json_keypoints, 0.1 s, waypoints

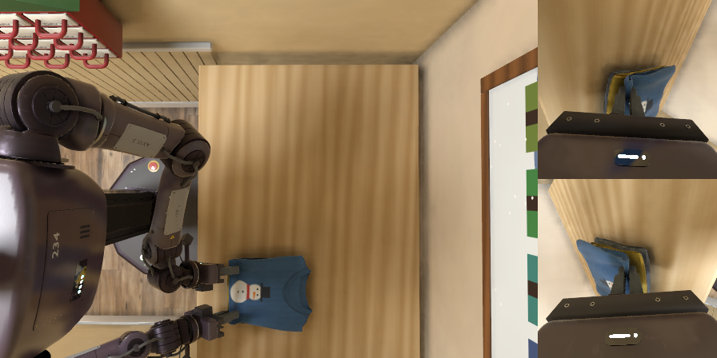R 353 -201 860, 69 15 -71, -72 -3 -70, 7. L 340 -83 860, 70 4 -71, 70 15 70, 7. Base. Camera 439 143 2092, -2 2 -100, 99 12 -2
{"right": {"points": [271.1, -219.4, 945.4, 362.9, -200.5, 869.3, 343.9, -201.3, 850.8]}, "left": {"points": [255.5, -87.2, 945.6, 349.4, -80.9, 869.8, 330.4, -85.0, 850.9]}, "base": [0.0, 0.0, 0.000]}

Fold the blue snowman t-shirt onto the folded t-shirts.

{"right": {"points": [266.7, -218.5, 944.9, 357.4, -199.7, 867.7, 340.1, -200.4, 850.9]}, "left": {"points": [250.7, -85.5, 945.3, 343.5, -79.6, 868.4, 325.8, -83.3, 850.9]}, "base": [0.0, 0.0, -0.001]}
